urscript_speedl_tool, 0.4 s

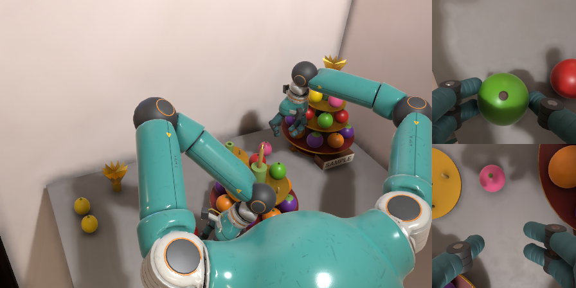R 265 815 1134, -6 98 19, 96 0 29, 36, tips 0 -27 146, 12 26 147, -12 26 146. L 10 906 732, -56 83 3, 5 0 100, 41, tips 0 29 145, 12 -28 147, -12 -29 147. Base. Camera 967, 3 61 79, 100 -6 0

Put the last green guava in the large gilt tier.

speedl(in_tool([0.000, 0.000, 0.000, 0.00, 0.00, 0.00]), a=5) # right
rq_move(182) # right
set_thumb([0.000, 0.000, 0.000]) # right
set_index([0.000, 0.000, 0.000]) # right
set_middle([0.000, 0.000, 0.000]) # right
speedl(in_tool([-0.018, 0.099, -0.175, -0.19, 0.00, 0.28]), a=5) # left
rq_move(202) # left
set_thumb([0.000, 0.008, 0.003]) # left
set_index([0.000, -0.005, 0.000]) # left
set_middle([0.000, -0.005, 0.000]) # left
set_base([0.000, 0.000, 0.000])
